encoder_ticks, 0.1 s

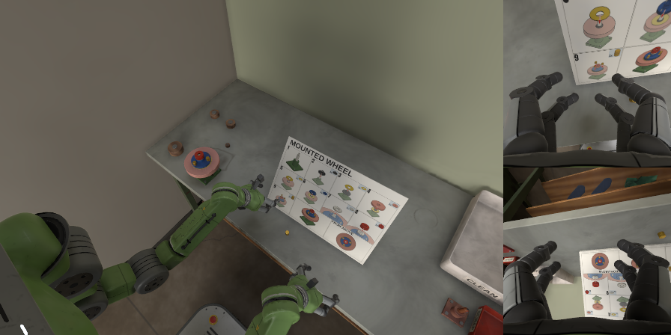R joints -6 -48 63 105 135 107 68, 453 -209 121, 54 -14 -83, 18 98 -5, 90, tips 19 -53 146, 18 53 146, -18 53 147, -18 -53 147. L joints -11 -22 64 72 24 -91 120, 596 107 109, 61 -8 -79, -13 -99 0, 73, tips 18 44 146, 18 -45 147, -18 -21 147, -18 21 147. Torso joints 736. Base. Camera 242 -231 1017, 38 42 -82, 65 -75 -8
1984,1507,2767,3240,3584,3264,2825,90,19,-53,146,18,53,146,-18,53,147,-18,-53,147,1922,1794,2781,2866,2325,1013,3419,73,18,44,146,18,-45,147,-18,-21,147,-18,21,147,736,0,0,2048

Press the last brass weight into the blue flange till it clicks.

1985,1507,2767,3240,3585,3264,2825,90,19,-53,146,18,54,146,-18,54,146,-18,-53,147,1839,1805,2767,2847,2272,1038,3481,72,18,44,146,18,-45,147,-18,-22,147,-18,22,147,736,0,0,2048
